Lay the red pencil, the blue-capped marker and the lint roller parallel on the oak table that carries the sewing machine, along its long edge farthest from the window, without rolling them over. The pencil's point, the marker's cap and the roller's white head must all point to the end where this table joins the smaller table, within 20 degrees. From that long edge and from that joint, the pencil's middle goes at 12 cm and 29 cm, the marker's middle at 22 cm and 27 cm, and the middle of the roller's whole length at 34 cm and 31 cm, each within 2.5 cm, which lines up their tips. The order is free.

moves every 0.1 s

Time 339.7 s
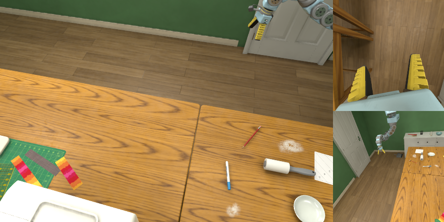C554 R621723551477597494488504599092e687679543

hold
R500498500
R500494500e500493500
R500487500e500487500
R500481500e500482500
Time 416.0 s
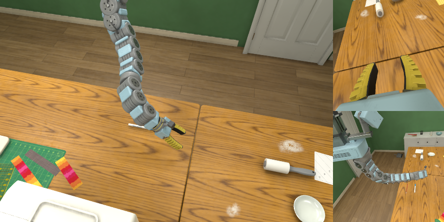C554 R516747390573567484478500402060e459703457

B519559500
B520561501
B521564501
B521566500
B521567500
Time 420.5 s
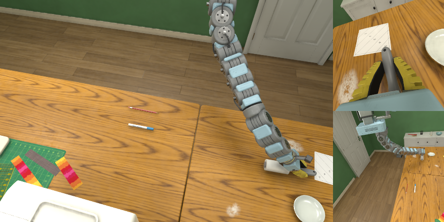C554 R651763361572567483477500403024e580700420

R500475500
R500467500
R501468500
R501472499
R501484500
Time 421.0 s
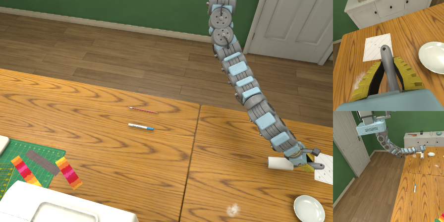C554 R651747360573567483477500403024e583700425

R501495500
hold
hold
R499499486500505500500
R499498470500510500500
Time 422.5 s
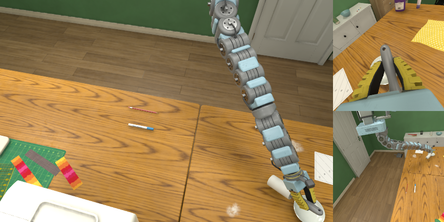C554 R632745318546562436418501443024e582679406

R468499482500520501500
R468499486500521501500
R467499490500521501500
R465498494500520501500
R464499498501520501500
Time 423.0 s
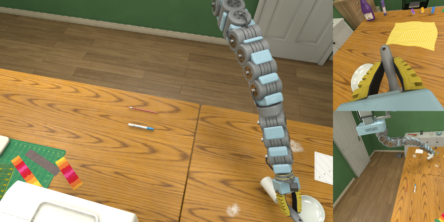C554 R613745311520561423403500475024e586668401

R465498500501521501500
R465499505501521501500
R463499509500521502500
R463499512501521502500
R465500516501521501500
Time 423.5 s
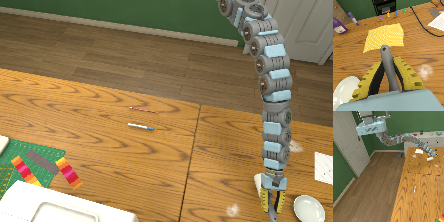C554 R594745314490562422401500512024e594663403

R463500518501521501500
R463500520501520500500
R464500522502520500500
R465502524502520500500e504495503
R466500525501520500500
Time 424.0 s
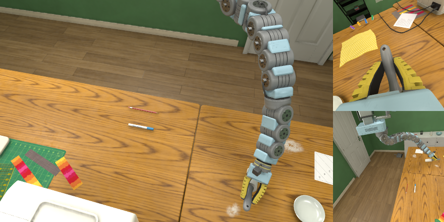C554 R575745325464563431412500547024e595659404

R467500528501520500500e506498508
R467500529502521500500
R470501531502521500500
R470499530501520500500
R471501533501520500500e507509517
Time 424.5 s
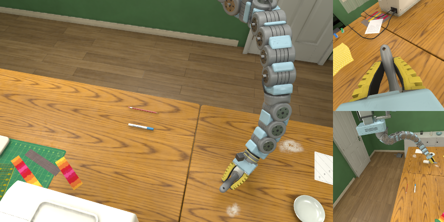C554 R558746341443565450434500575024e595657406

R472502534501520499500e507511520
R471500536501521500500e505508517
R476500530501517500500e500503508
R485500523501513500500
R492500513501508500500
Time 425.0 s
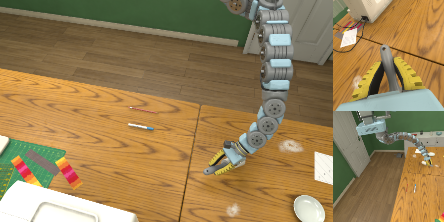C554 R546746356432566469459499591024e596660412

hold
R499500500500501500500
hold
B500499499
B500499493
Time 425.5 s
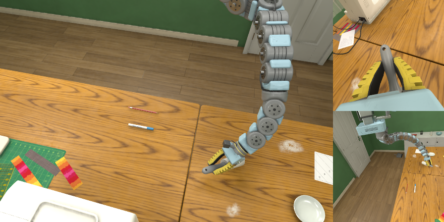C554 R545747356431566471461499592024e596660412

R500499500 B500500482
B500501469
B500500457
B500500447
B500500439
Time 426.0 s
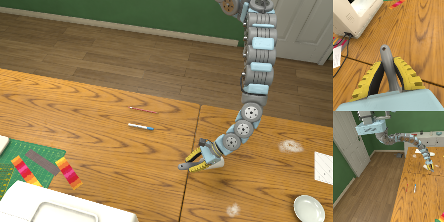C554 R516746360427566482475499597024e578660407

B500500432
B500500427
B500500425
B500500426
B500500429
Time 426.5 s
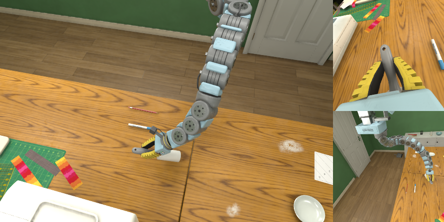C554 R467746378425566503503499600024e540660406

B500500434
B500500440
B500500449
B500500460
B500500472
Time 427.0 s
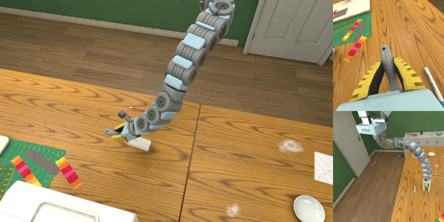C554 R436746399427566517523499597024e511660413

B500500485
hold
hold
R505508496500499500500 B500500500
R509518494
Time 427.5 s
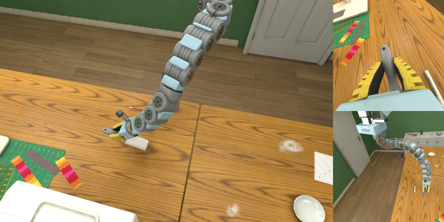C554 R435749399427566518523499597024e508661414

R510526494499498499500
R507528495
R504528498
R501525500
R500517500
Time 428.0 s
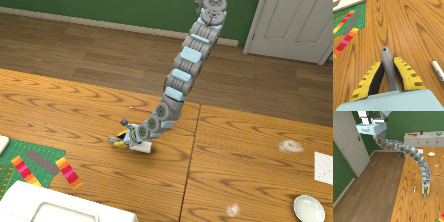C554 R437763398427567517522500597023e510675413

R500510500
R500505500
hold
hold
R501500500500500501540
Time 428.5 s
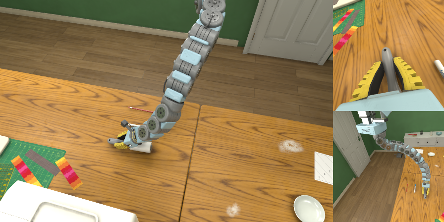C554 R437765398427567516522500598023e509678414

R501500500500500500540
R500500500500500500540
R499499500500500500539
hold
hold
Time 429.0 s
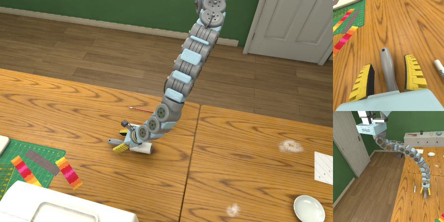C554 R437765398427567516522500598075e510677414

R500499500
R501494500
R503486499
R505479498
R507474498
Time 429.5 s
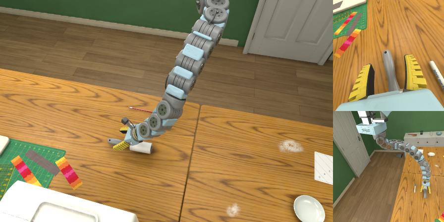C554 R439758398427567516522500598075e511671413

R511469497
R514467496e514471500
R516465496e518473503
R517466497
R514471497
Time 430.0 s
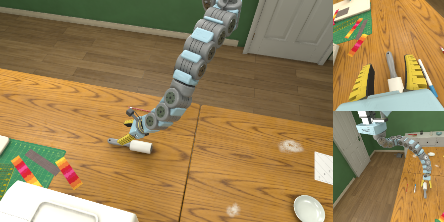C554 R448740396428567515521500598075e518655414

R511476496
R506487499
hold
hold
hold
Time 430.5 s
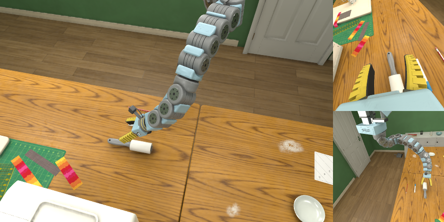C554 R450735395427567516522500598075e521649415

hold
hold
hold
hold
hold
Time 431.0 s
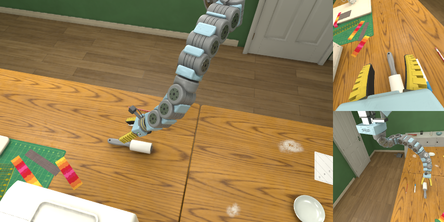C554 R450735395427567516522500598075e521649415

hold
hold
hold
hold
hold
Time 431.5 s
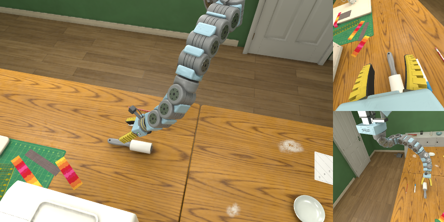C554 R450735395427567516522500598075e521649415

done
